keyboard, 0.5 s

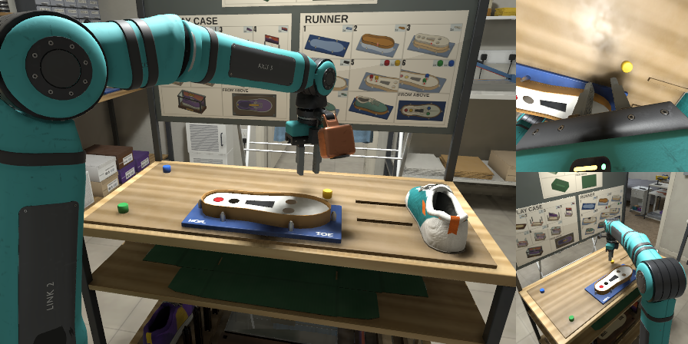R 122 327 844, -1 100 0, 95 1 30, 31. Camera 423, 0 37 93, 100 1 0

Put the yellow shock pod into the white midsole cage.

> d30 f23 w9
